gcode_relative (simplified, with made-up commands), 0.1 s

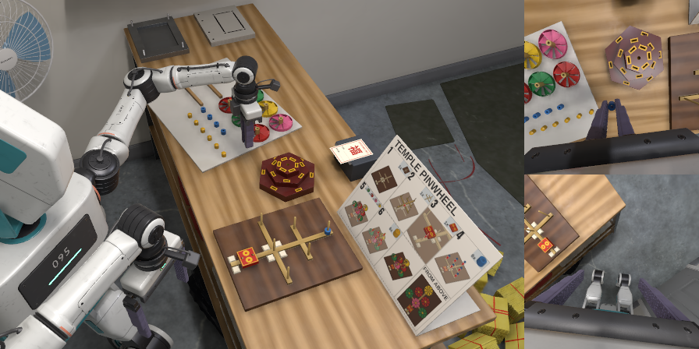R 372 32 236, 0 0 -100, 0 -100 0, 128. L 244 649 125, 0 0 -100, 74 -67 0, 17. Base. Camera 782 -337 1160, -31 62 -73, 90 44 0

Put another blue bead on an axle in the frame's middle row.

T2 G91 G1 X18.0 Y-13.8 Z0.2 A0.0 B0.0 C0.0 S0.0
